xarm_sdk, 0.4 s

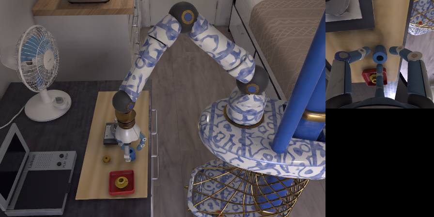R 472 215 48, 0 1 -100, -93 37 0, 51, tips 0 -33 146, 29 17 146, -30 17 146. Base. Camera 211 856 911, 15 -71 -69, -98 -20 -1
arm.set_servo_cartesian([472.3, 214.5, 48.2, 180.0, 0.4, -111.9])
arm.set_gripper_position(308)
arm.move_thumb(0.0, -33.5, 146.2)
arm.move_index(29.0, 17.1, 146.2)
arm.move_middle(-29.6, 16.8, 146.3)
base.move(0.0, 0.0, 0.0)

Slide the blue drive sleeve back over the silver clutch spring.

arm.set_servo_cartesian([472.4, 214.6, 41.9, 180.1, 0.4, -111.9])
arm.set_gripper_position(310)
arm.move_thumb(0.0, -33.6, 146.2)
arm.move_index(29.5, 17.4, 145.9)
arm.move_middle(-30.3, 17.6, 146.2)
